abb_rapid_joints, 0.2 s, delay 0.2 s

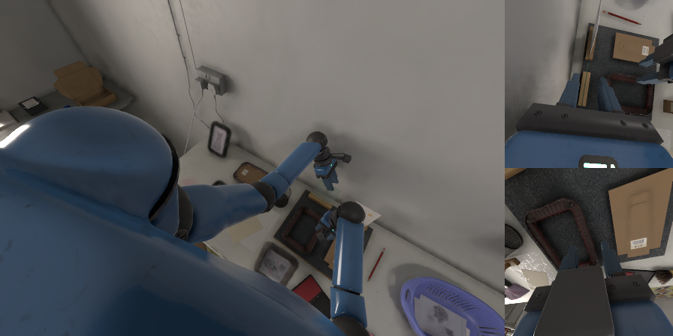R joints -22 10 91 4 -99 30, 467 -38 946, 0 8 -100, -12 -99 -8, 46. L joints -6 35 62 35 -92 99, 634 34 1034, 0 -58 -82, -100 0 0, 36. Torso joints 830. Base. Camera 87 45 1746, 46 36 -81, 61 -79 0
T_ROB_R: MoveAbsJ [-22.4,10.1,91.0,4.2,-99.4,29.8], vmax, fine, tool0;
T_ROB_R: g_MoveTo 46.0;
T_ROB_L: MoveAbsJ [-5.6,34.6,62.1,34.9,-92.1,98.6], vmax, fine, tool0;
T_ROB_L: g_MoveTo 35.6;
Set_torso [830.1];
Set_base [0.0,0.0,0.0];

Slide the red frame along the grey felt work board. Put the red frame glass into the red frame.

T_ROB_R: MoveAbsJ [-26.7,10.7,83.5,-0.3,-94.0,26.4], vmax, fine, tool0;
T_ROB_L: MoveAbsJ [-5.6,34.5,62.2,34.9,-92.1,98.6], vmax, fine, tool0;
Set_base [0.1,0.1,0.0];
